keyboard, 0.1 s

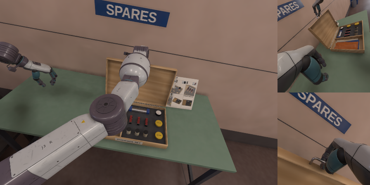R 91 491 919, 12 90 43, 22 -45 87, 1, tips 21 46 153, 29 65 153, 6 69 154. L -515 607 669, 0 100 -1, -78 -1 -62, 25, tips 22 -35 153, 30 -81 155, 6 -81 154. Base. Camera 928, 9 67 74, 99 -13 0

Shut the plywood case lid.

R> a2 r2 s13 i1 x1 L> x1
